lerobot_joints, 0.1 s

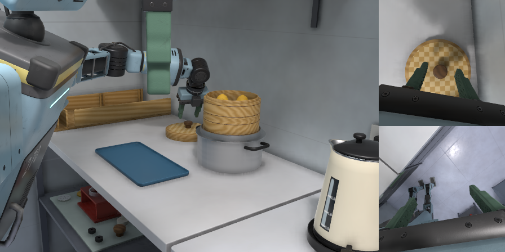R joints 21 125 38 106 -46 106 -144, 342 -362 412, 0 0 -100, 0 -100 0, 110. L joints 119 68 -106 60 69 -85 99, 477 725 84, -12 46 -88, 97 26 0, 56. Torso joints 426. Base. Camera 336 -792 477, 9 96 -28, 100 -9 2
{"right_j1.pos": 20.8, "right_j2.pos": 125.1, "right_j3.pos": 38.1, "right_j4.pos": 105.6, "right_j5.pos": -45.5, "right_j6.pos": 106.3, "right_j7.pos": -144.2, "right_grip.pos": 100, "left_j1.pos": 119.3, "left_j2.pos": 68.3, "left_j3.pos": -106.3, "left_j4.pos": 59.9, "left_j5.pos": 69.2, "left_j6.pos": -84.5, "left_j7.pos": 99.3, "left_grip.pos": 51, "t1.pos": 426.1, "forward.pos": 0.0, "left.pos": 0.0, "turn_left.pos": 0.0}

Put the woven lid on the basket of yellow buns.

{"right_j1.pos": 20.7, "right_j2.pos": 125.1, "right_j3.pos": 38.1, "right_j4.pos": 105.6, "right_j5.pos": -45.5, "right_j6.pos": 106.3, "right_j7.pos": -144.2, "right_grip.pos": 100, "left_j1.pos": 117.9, "left_j2.pos": 68.1, "left_j3.pos": -106.3, "left_j4.pos": 59.5, "left_j5.pos": 69.5, "left_j6.pos": -83.3, "left_j7.pos": 99.7, "left_grip.pos": 51, "t1.pos": 426.1, "forward.pos": 0.0, "left.pos": 0.0, "turn_left.pos": 0.0}
